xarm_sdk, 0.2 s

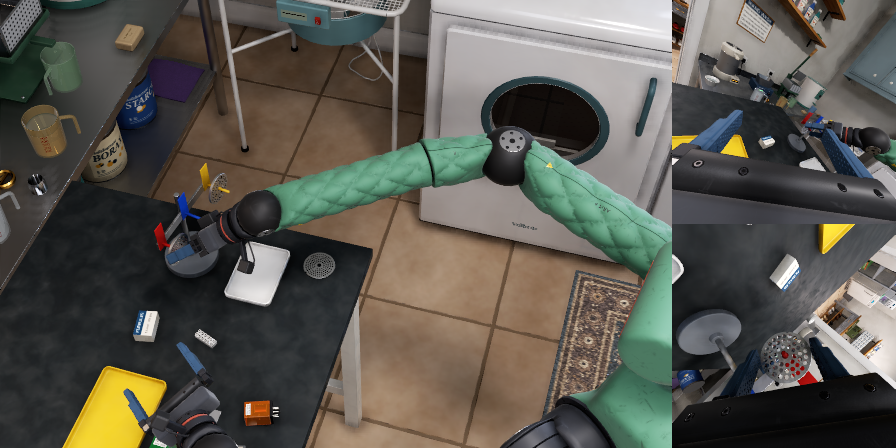R 862 512 161, 45 67 -59, -44 75 50, 69. L 573 691 267, 100 3 -7, 5 -94 33, 110. Camera -304 826 1711, 53 -31 -79, -54 -84 -4
right.set_servo_cartesian([861.8, 511.5, 161.1, 139.8, 39.2, -177.5])
right.set_gripper_position(532)
left.set_servo_cartesian([573.2, 691.1, 267.4, 102.2, -70.0, 80.2])
left.set_gripper_position(850)

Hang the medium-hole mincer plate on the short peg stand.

right.set_servo_cartesian([866.2, 515.1, 160.8, 139.7, 39.2, -177.6])
right.set_gripper_position(454)
left.set_servo_cartesian([573.0, 691.0, 267.5, 102.0, -70.1, 80.3])
